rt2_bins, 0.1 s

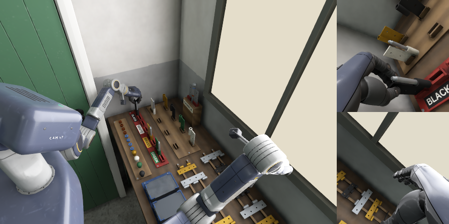R 582 -198 1170, 0 0 -100, 100 0 0, 96, tips 15 -12 123, 21 106 124, 4 106 125, -13 107 122, -28 104 102. L 511 609 964, 10 32 -94, -98 17 -4, 0, tips 14 -41 124, 23 -55 125, 6 -54 125, -10 -43 56, -22 -42 51. Base. Camera 134 -327 1749, 42 63 -66, 83 -55 0

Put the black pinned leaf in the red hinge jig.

0 128 128 128 128 128 128 0 128 128 128 128 128 128 128 128 128 128 128 128 128 128 128 128 129 125 127 128 128 255 128 128 128 128 128 128 128 128 128 128 128 128 128 128 128 128 128 128
